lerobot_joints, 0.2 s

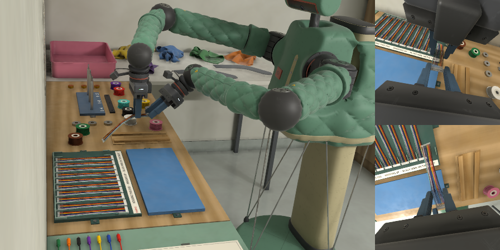R joints 102 13 -100 88 -78 83 -107, 784 136 946, 0 0 -100, 0 -100 0, 26. L joints 95 46 -99 130 39 -85 93, 734 132 943, 76 6 -65, 7 -100 -1, 32. Torso joints 559. Base. Camera 1078 1687 1545, -28 -89 -37, -96 26 9
{"right_j1.pos": 102.0, "right_j2.pos": 13.2, "right_j3.pos": -100.1, "right_j4.pos": 88.2, "right_j5.pos": -78.4, "right_j6.pos": 83.3, "right_j7.pos": -106.9, "right_grip.pos": 24, "left_j1.pos": 94.9, "left_j2.pos": 46.0, "left_j3.pos": -98.7, "left_j4.pos": 129.8, "left_j5.pos": 38.6, "left_j6.pos": -84.7, "left_j7.pos": 92.7, "left_grip.pos": 29, "t1.pos": 558.9, "forward.pos": 0.0, "left.pos": 0.0, "turn_left.pos": 0.0}

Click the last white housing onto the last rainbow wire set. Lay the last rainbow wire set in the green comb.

{"right_j1.pos": 102.0, "right_j2.pos": 13.2, "right_j3.pos": -100.1, "right_j4.pos": 88.2, "right_j5.pos": -78.4, "right_j6.pos": 83.3, "right_j7.pos": -106.9, "right_grip.pos": 0, "left_j1.pos": 94.9, "left_j2.pos": 46.0, "left_j3.pos": -98.6, "left_j4.pos": 129.6, "left_j5.pos": 38.6, "left_j6.pos": -84.5, "left_j7.pos": 92.4, "left_grip.pos": 20, "t1.pos": 559.0, "forward.pos": 0.0, "left.pos": 0.0, "turn_left.pos": 0.0}
